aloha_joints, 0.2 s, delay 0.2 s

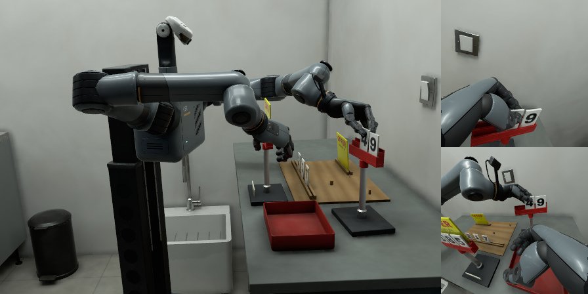R joints 70 118 -63 120 153 -56 8, 446 -273 1087, -32 64 -70, 94 31 -15, 40, tips 17 18 124, 26 75 125, 6 75 124, -15 75 121. L joints 90 22 -59 67 -138 57 -66, 697 -197 1117, 36 -71 -61, -90 -43 -4, 0, tips 17 -37 123, 24 -52 125, 6 -53 123, -13 -51 121. Torso joints 605. Base. Camera 640 -1351 1384, -28 92 -26, 96 28 -5
[1.575, 0.391, -1.038, 1.168, -2.409, 1.000, -1.160, 0.00, 0.017, -0.037, 0.123, 0.024, -0.052, 0.125, 0.006, -0.053, 0.123, -0.013, -0.051, 0.121, 1.217, 2.058, -1.107, 2.089, 2.674, -0.982, 0.131, 0.42, 0.017, 0.018, 0.124, 0.026, 0.075, 0.125, 0.006, 0.075, 0.124, -0.015, 0.075, 0.121, 0.605, 0.000, 0.000, 0.000]

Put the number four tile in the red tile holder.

[1.573, 0.386, -1.040, 1.159, -2.409, 0.996, -1.162, 0.00, 0.020, -0.054, 0.117, 0.023, -0.041, 0.120, 0.006, -0.050, 0.121, -0.013, -0.050, 0.121, 1.216, 2.053, -1.107, 2.084, 2.672, -0.983, 0.132, 0.41, 0.017, 0.019, 0.123, 0.026, 0.074, 0.125, 0.006, 0.074, 0.124, -0.015, 0.075, 0.121, 0.605, 0.000, 0.000, 0.000]
